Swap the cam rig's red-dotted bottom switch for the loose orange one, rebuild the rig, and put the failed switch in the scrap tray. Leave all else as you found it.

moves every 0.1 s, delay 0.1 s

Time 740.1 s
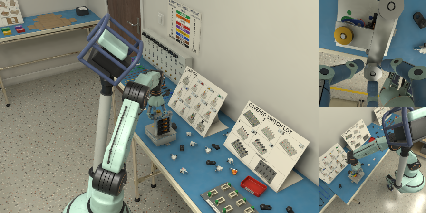C533 R492774644500600501522501402031t500476646i520511647m479512646e472689562

R500500500500477500500t500499500i501501500
R500500500500456500500t500499500
R500500500500447500500
R500500500501445500500
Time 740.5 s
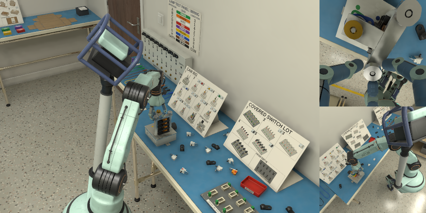C533 R493774644500600500553500415034t500475646i522512647m478513646e472689562

R500500500501445500500
R500500500500445500500
R500500500500446501500
R500500500500445501500
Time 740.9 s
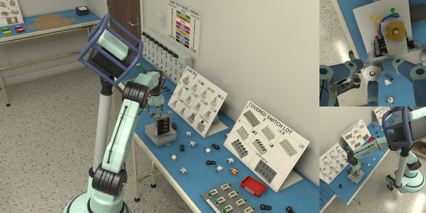C533 R493774643500600500598500482034t500475646i522513647m478513646e472689562

R500500500501445500500
R500500500501446500500
R500500500500445500500
R500500500500444500500
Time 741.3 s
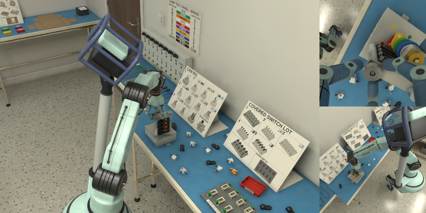C533 R492774644500600501580500560034t500475646i522513647m478513646e472689562

R500500500501445500500
R500500500501446500500
R500500500500446500500
R500500500500446500500
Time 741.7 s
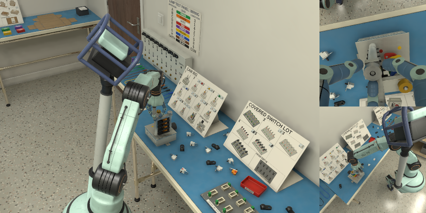C533 R492774643500600501509499600034t500475646i522513647m478513646e472689562

R500500500500445500500
R500500500500446500500
R500500500500445500500
R500500500501445500500
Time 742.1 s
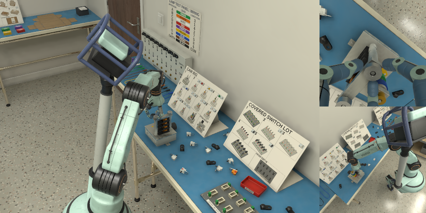C533 R492774643500600500433500574034t500475646i522513647m478513646e472689562

R500500500501445500500
R500500500500445500500
R500500500500445500500
R500500500500445500500
